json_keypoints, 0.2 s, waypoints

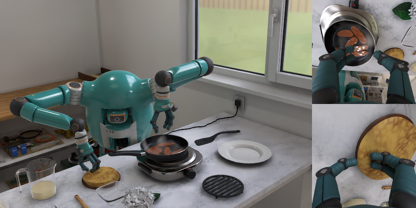R 444 -120 800, 15 20 -97, 60 76 25, 26, tips 0 -22 129, 12 20 130, -12 21 130. L 470 225 1020, -5 -5 -100, 66 -75 0, 45, tips 0 32 145, 12 -30 146, -12 -30 146. Base. Camera 2012 161 1662, -95 3 -32, 4 100 -3
{"right": {"points": [426.0, -143.7, 915.8, 430.2, -137.0, 793.9, 457.4, -102.2, 805.3], "thumb": [0.0, -22.2, 129.2], "index": [11.5, 20.3, 130.5], "middle": [-11.5, 20.8, 130.3]}, "left": {"points": [475.9, 230.6, 1139.4, 491.3, 200.5, 1019.8, 448.4, 249.4, 1019.6], "thumb": [0.0, 31.8, 145.3], "index": [11.5, -30.2, 146.4], "middle": [-11.5, -30.4, 146.3]}, "base": [0.0, 0.0, 0.000]}

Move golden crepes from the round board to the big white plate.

{"right": {"points": [426.3, -142.8, 915.8, 432.0, -134.2, 794.5, 456.2, -103.2, 804.6], "thumb": [0.0, -18.7, 127.7], "index": [11.5, 16.9, 129.5], "middle": [-11.5, 17.9, 129.3]}, "left": {"points": [475.9, 230.6, 1139.4, 491.4, 200.5, 1019.8, 448.4, 249.4, 1019.6], "thumb": [0.0, 31.5, 145.3], "index": [11.5, -30.1, 146.8], "middle": [-11.5, -29.8, 146.2]}}
